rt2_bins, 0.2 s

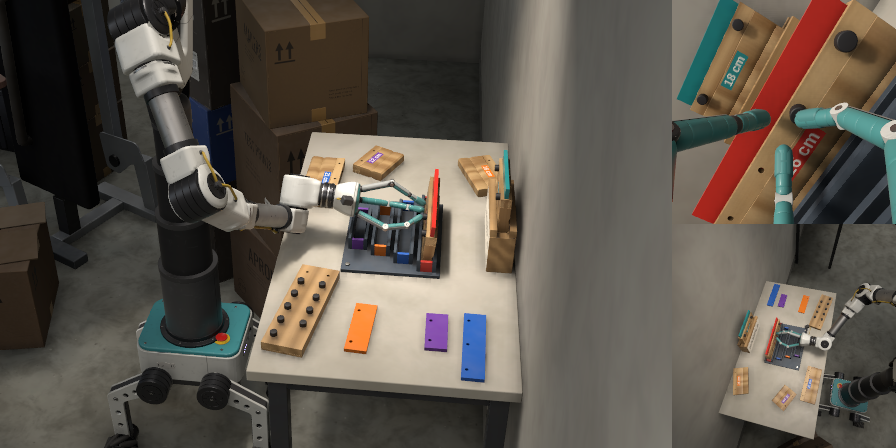R 624 -151 99, 99 1 -11, -11 -1 -99, 25, tips 0 -19 200, 16 8 198, -17 10 199. Base. Camera 670 -2068 1381, -10 82 -57, 99 13 0

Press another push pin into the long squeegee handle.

0 121 128 128 129 129 128 213 128 128 128 129 129 129 128 128 128 128 128 128
